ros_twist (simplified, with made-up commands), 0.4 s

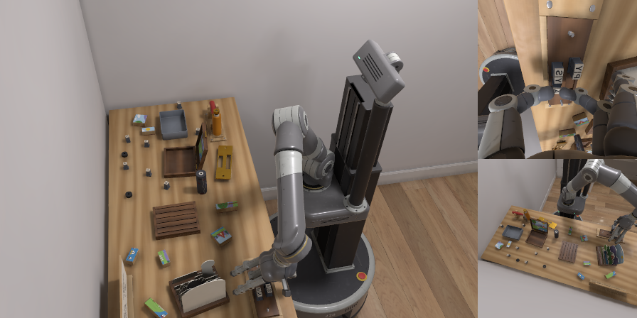R 351 448 54, 15 -22 -96, 99 -1 15, 7, tips 0 -17 159, 30 105 171, 0 13 160, -30 106 171. Base. Camera 613 1255 1433, -14 -69 -71, -98 19 1

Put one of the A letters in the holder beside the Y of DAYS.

twist: {linear: {x: -0.004, y: 0.006, z: -0.007}, angular: {x: 0.00, y: 0.00, z: 0.00}}
gripper: {position: 0.000}
thumb: {thumb_x: 0.000, thumb_y: 0.000, thumb_z: 0.000}
index: {index_x: 0.000, index_y: 0.000, index_z: 0.000}
middle: {middle_x: 0.000, middle_y: 0.000, middle_z: 0.000}
ring: {ring_x: 0.000, ring_y: 0.000, ring_z: 0.000}
cmd_vel: {linear: {x: 0.000, y: 0.000}, angular: {z: 0.000}}
